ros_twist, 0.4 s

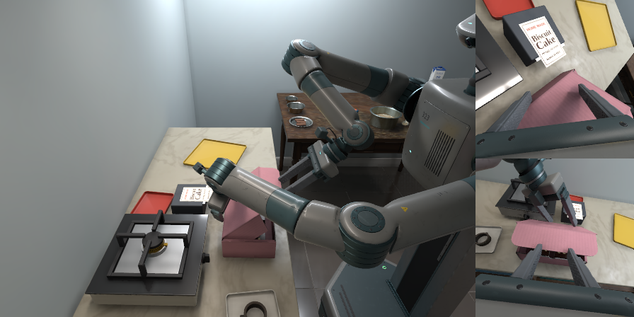R 569 16 186, 71 -8 -70, -11 -99 0, 60. L 744 -22 101, -5 -54 -84, -48 -72 50, 111. Base. Camera 754 684 740, -5 -83 -55, -100 7 -1

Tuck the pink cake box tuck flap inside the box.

right_twist: {linear: {x: 0.028, y: -0.003, z: -0.064}, angular: {x: -0.01, y: -0.09, z: 0.00}}
right_gripper: {position: 0.060}
left_twist: {linear: {x: 0.001, y: 0.001, z: -0.001}, angular: {x: 0.00, y: 0.00, z: 0.00}}
left_gripper: {position: 0.110}
cmd_vel: {linear: {x: 0.000, y: 0.000}, angular: {z: 0.000}}
